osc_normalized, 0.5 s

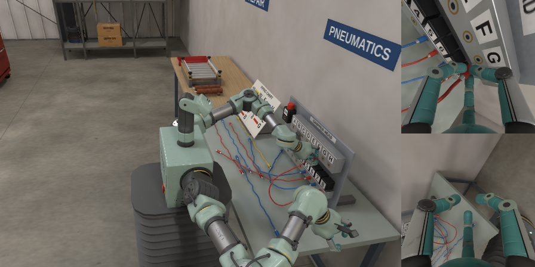R 450 -432 328, 61 0 -79, -79 0 -61, 32, tips 0 -24 146, 21 12 147, -20 12 147. L 674 71 255, 80 8 -60, 60 6 80, 10, tips 0 11 142, 12 -4 144, -14 -5 144. Base. Camera -142 -981 1112, 19 83 -52, 98 -20 4

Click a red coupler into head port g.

[0.000, 0.000, 0.000, 0.000, 0.000, 0.000, 0.56, 0.000, 0.000, 0.000, 0.000, 0.000, 0.000, 0.000, 0.000, 0.000, 0.089, -0.003, -0.005, 0.001, 0.015, -0.029, 1.00, 0.000, 0.000, 0.000, 0.000, 0.000, 0.000, 0.000, 0.000, 0.000, 0.000, 0.000, 0.000]
